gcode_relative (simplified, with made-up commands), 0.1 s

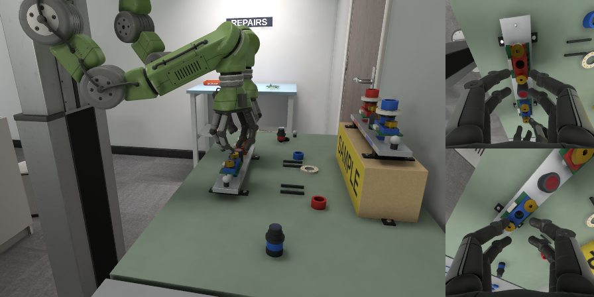R 450 -93 116, 6 -6 -100, 71 70 1, 32, tips 19 -24 147, 18 24 147, -18 23 146, -18 -23 147. L 438 68 117, -1 -10 -99, 99 -13 0, 30, tips 19 23 147, 18 -23 147, -18 -23 147, -18 23 147. Base. Camera 589 -826 366, -22 92 -33, 97 22 -2

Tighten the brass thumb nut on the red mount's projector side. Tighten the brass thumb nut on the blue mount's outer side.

T1 G91 G1 X1.4 Y-6.0 Z-0.2 A0.6 B0.4 C8.0 S32.0
T2 G91 G1 X2.8 Y-7.2 Z-2.0 A-0.6 B0.1 C9.5 S30.4
